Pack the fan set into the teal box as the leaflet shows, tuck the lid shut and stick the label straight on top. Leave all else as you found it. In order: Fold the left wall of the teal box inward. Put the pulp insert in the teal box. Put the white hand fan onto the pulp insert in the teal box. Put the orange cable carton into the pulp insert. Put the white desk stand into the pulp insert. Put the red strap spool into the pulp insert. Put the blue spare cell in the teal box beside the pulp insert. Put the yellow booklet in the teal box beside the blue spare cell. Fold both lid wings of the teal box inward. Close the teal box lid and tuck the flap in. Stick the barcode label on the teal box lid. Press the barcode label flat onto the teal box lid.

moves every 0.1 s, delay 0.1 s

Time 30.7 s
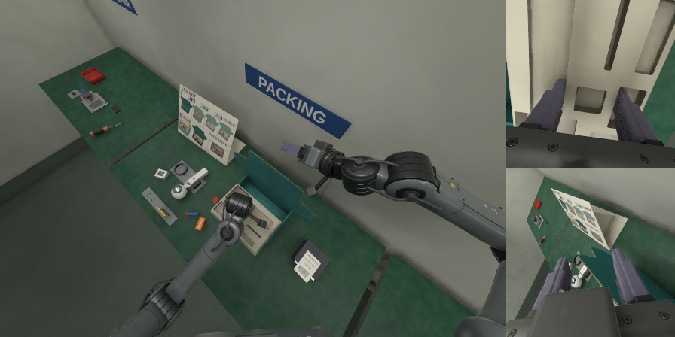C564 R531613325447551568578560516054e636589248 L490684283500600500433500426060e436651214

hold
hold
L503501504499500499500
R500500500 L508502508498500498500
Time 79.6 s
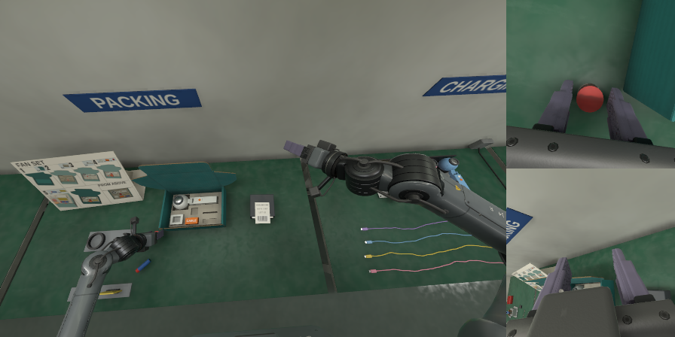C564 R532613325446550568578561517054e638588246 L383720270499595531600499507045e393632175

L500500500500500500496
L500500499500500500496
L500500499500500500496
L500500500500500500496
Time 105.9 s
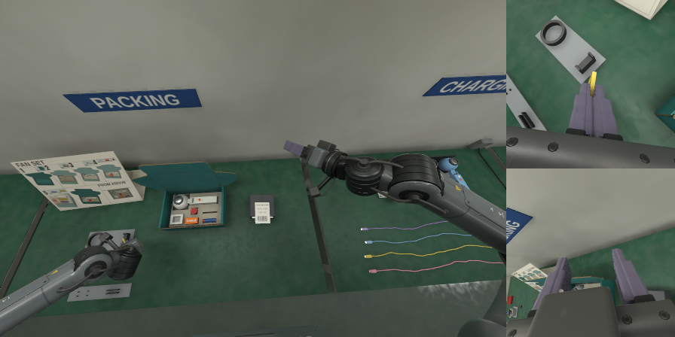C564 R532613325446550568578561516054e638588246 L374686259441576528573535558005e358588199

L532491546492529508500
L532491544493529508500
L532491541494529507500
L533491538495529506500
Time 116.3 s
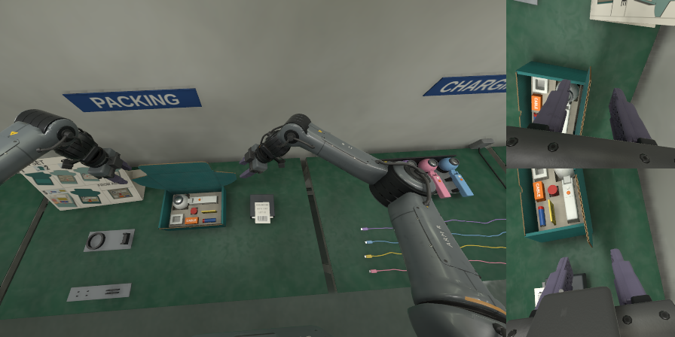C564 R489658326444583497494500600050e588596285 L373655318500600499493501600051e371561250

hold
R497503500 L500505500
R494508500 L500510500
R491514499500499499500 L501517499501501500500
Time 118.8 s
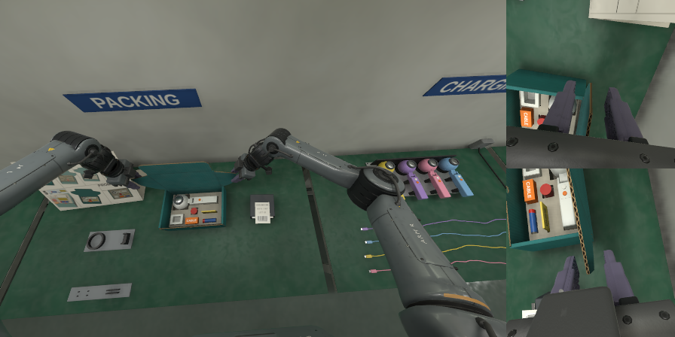C564 R479674325445583496493500600034e577602286 L374674318500600500494500600034e372570253

L500500500500500500496
R500500500500500500496
L500500500500500500496
R500500500500500500496
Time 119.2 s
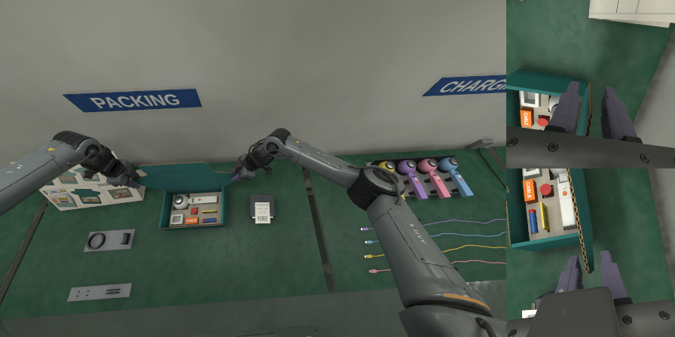C564 R479674325445583496493500600026e577602286 L374674318500600500494500600026e372570253

L500500500500500500496
R500500500500500500496
L500500500500500500496
R500500500500500500496
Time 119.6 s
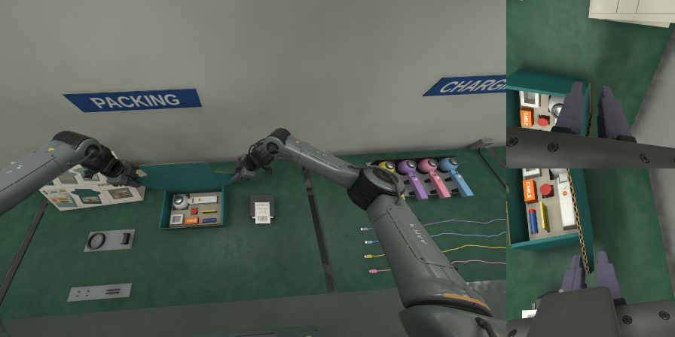C564 R479674325445583496493500600018e577602286 L374674318500600500494500600018e372570253

L500500500500500500496
R500500500500500500496
L500500500500500500496
R500500500500500500497
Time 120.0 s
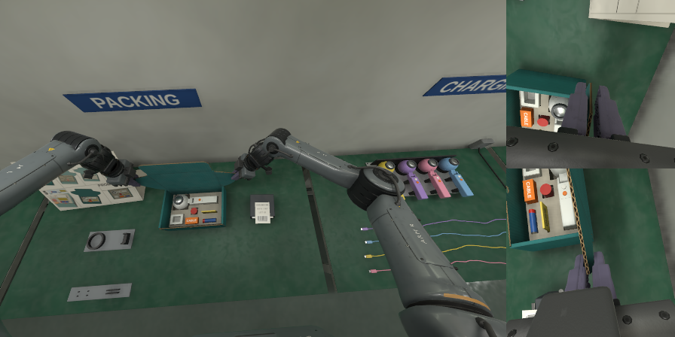C564 R479674325445583496493500600010e577602286 L374674318500600500494500600010e372570253

L500500500500500500497
R500500500500500500497
L500500500500500500497
hold
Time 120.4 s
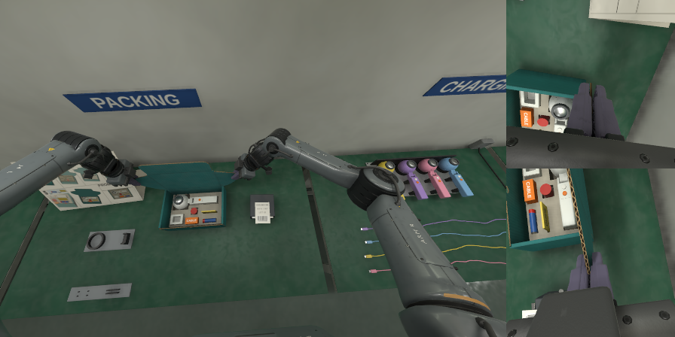C564 R479674325445583496493500600006e577602286 L374674318500600500494500600007e372570253

hold
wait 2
R500500495500507500500 L501500495501493500500
R500500490501515500500 L502500490501485499500
R499500485501521500500 L504500484501479498500
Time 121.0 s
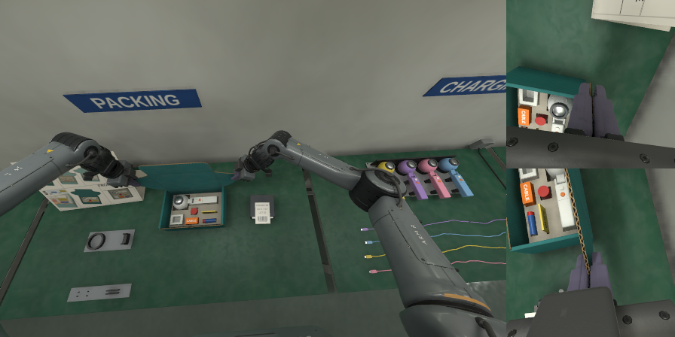C564 R479674324445583501501500600006e578603285 L374674317500600501487499599006e372570252

R497500483501526501500 L506500482501474498500
R493500481501529501500 L509500480501471497500e487501479
R491501480500530501500e499518489 L512500480501470497500e489500479
R488500482500531501500e489517491 L515500482501469497500e490501480
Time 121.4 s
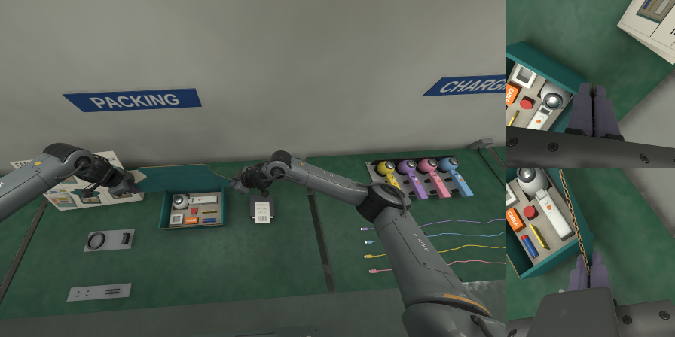C564 R478674316449583524540499592006e585611279 L376674309501600503448498585006e366570243

R486500483501531501500e478519492 L518500484502469496500e491502482
R484501484501531501500 L519500487503469497500
R483501486501531501500 L520500489503469497500
R481500489501531500500 L521500491503469497500
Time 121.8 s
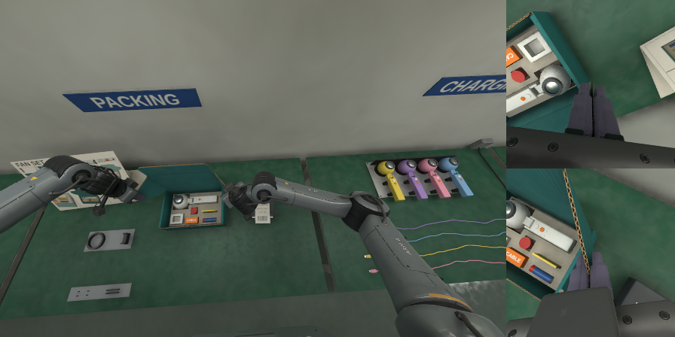C564 R473674309465582545578499562006e577620275 L383675302502600507414498551006e362571235

R480500491501531500500 L521499493503469497500
R479501492501531501500 L521499495503469498500
R480502493501530501500 L522501497503471498500
R484503493504524501500 L518503497506477498500
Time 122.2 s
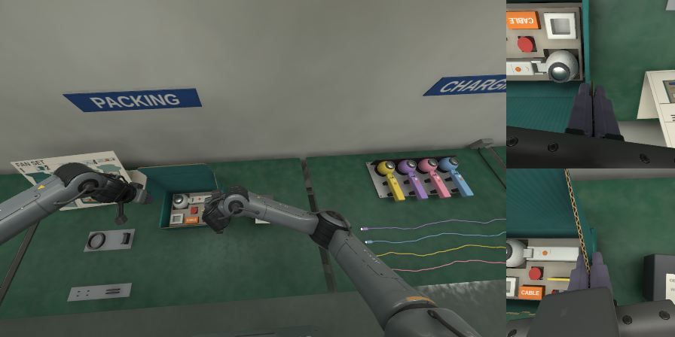C564 R464674305489581558598500520006e556631265 L393675298500599511400499506006e361573232

R488505491508517501500 L513505495509483498500
R494509490511510501500 L508508492510490499500
R497511489513504502500 L504510489511496500500
R499512489513501501500 L502512488512499500500
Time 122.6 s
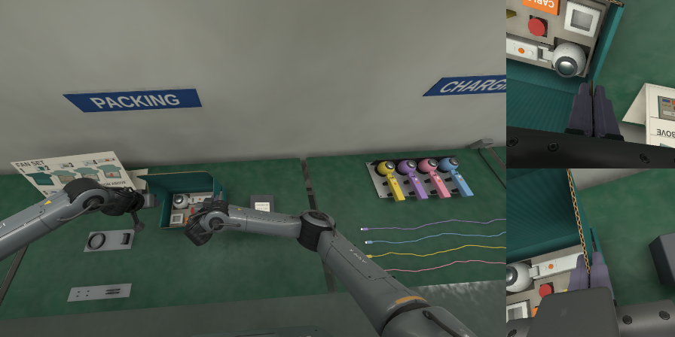C564 R460677301502572569600501496006e545630264 L397678296497597525401501484006e360575228

R500513488513500501500 L501513489512500500500
R500513489514499501500 L501513489511501500500
R501514490514499500500 L501514490511501500500
R501514491513499500500 L500514491511501500500
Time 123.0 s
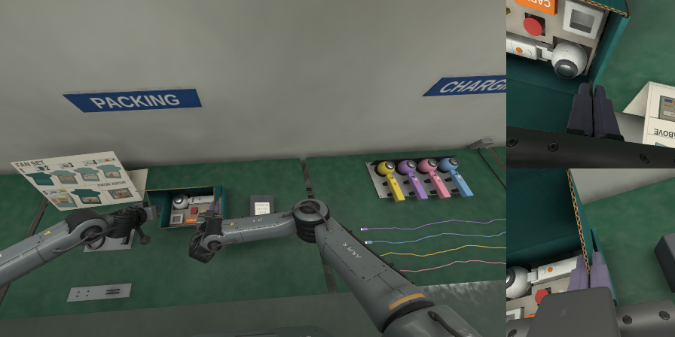C564 R460682297500555583600504497006e541623270 L398684292497590543401504484006e357576216

R502515491513498500500 L499515491511502501500
R503516492513496499500 L497516492510505503500
R505515493513494497500 L495515493510507505500
R505512495510494495500 L494512495508507505500
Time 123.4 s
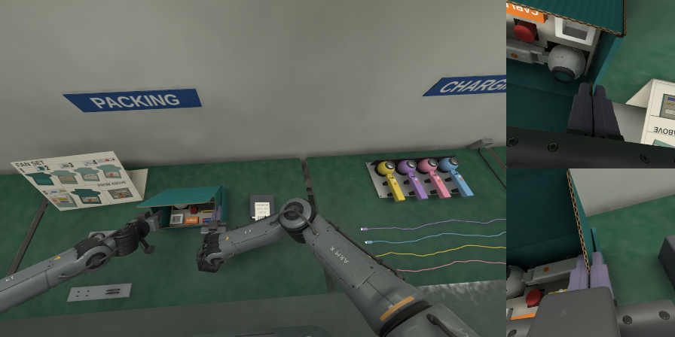C564 R462689294497536593600503502006e533619269 L397690288496581558401503489006e357579211

R505509497507494495500 L495509496505506505500
L497505498502504503500
L498502498500502501500
hold
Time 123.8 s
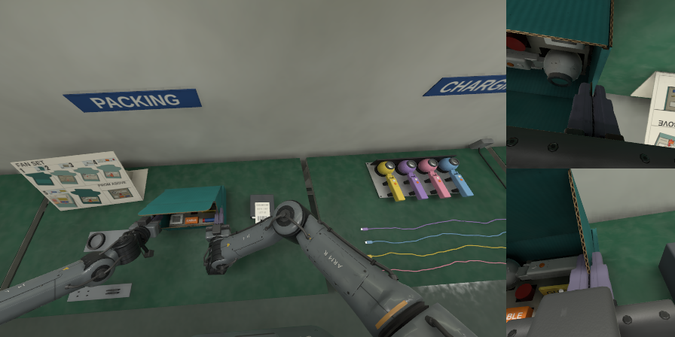C564 R463691293492527596600498509006e528618268 L396693287496576565400498496006e357582212

hold
L498501499500500500520
hold
hold
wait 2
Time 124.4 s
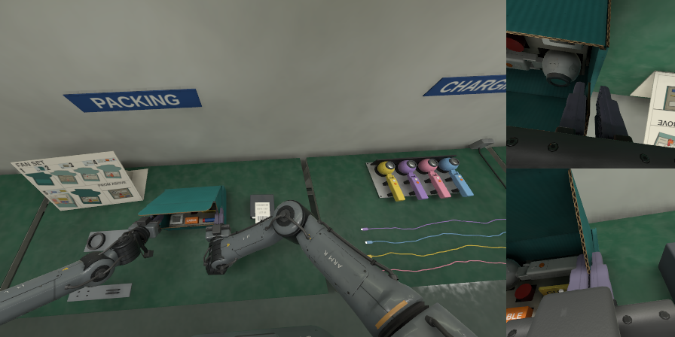C564 R463691293492527596600498509006e528618268 L395693287496576565400498497025e357581211

hold
L501500499
L502497496
L502492492
L502485487
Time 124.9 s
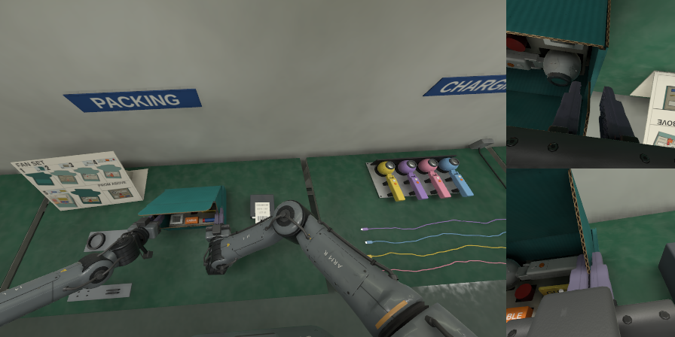C564 R463691293492527596600498509006e528618268 L395692286496576565400498497026e357581211

L501478482
L498470479499502501500
L493465480499506503500
L481464494500514508500
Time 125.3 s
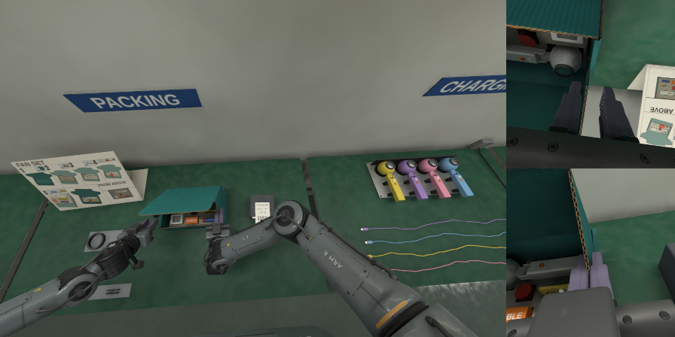C564 R463691293492527596600498509006e528618268 L395681278497577564400497499026e356574200

L471464511501522512540e505478462
R501502499 L469467525502525514540e504487475
L472472535504525514540e502498494
L486475544506525512540
